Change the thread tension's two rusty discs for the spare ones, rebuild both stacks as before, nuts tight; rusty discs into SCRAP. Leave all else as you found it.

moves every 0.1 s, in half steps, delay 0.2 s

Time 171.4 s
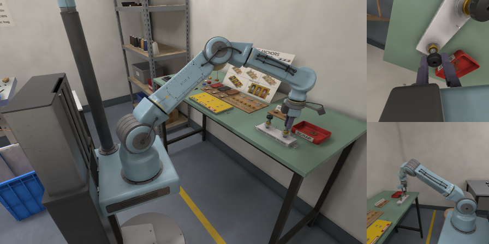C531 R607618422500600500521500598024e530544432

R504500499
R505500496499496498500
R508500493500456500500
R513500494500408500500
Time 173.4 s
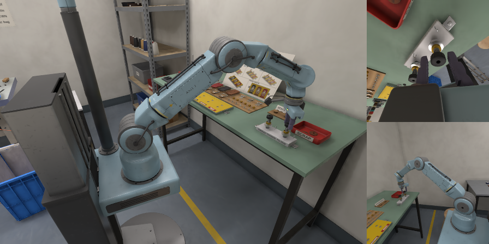C531 R609618429500600500500500400036e535539409

R484500491500388500500e498490458
R487500487500390500500
R493500486501392502500
R495500485501390502500
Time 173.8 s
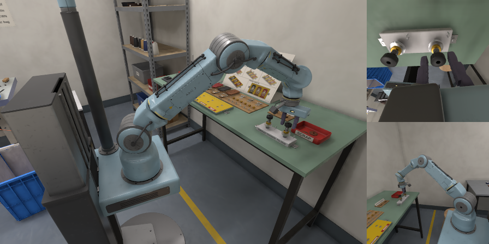C531 R605618428500600500568500427036e534537402

R497502484500390500500
R499502484500394500500
R503500484500396500500
R507500485501398502500
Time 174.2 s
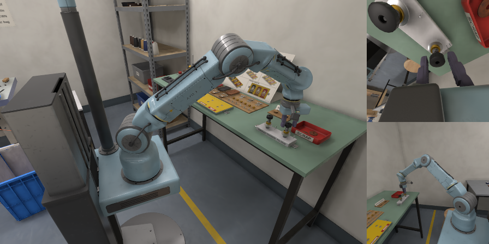C531 R604618424500600500600500509036e535537394

R510500486501398502500
R511500490500398500500e513518470
R513502494500398500500e521532457
R514500497500412500484e524540452
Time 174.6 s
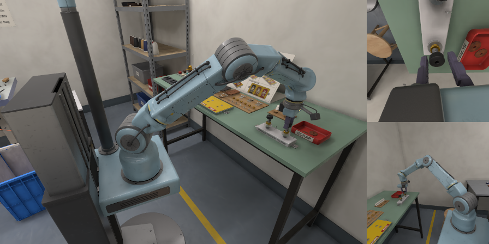C531 R606618421500600500566500575036e537539388

R510500503500452500500e516528473
R503500508500496500500e505506502
R494500508500548500500e488478534
R492500507500586500492e483470542
